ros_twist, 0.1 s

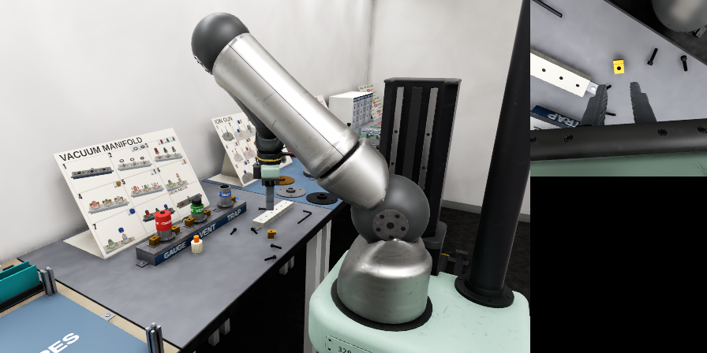R -214 -374 106, 0 -1 -100, 84 55 0, 28. Base. Camera 582 109 494, -81 -50 -31, -53 85 -1

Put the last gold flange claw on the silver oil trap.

twist: {linear: {x: 0.003, y: 0.001, z: -0.154}, angular: {x: 0.00, y: 0.00, z: 0.00}}
gripper: {position: 0.028}
cmd_vel: {linear: {x: 0.000, y: 0.000}, angular: {z: 0.00}}
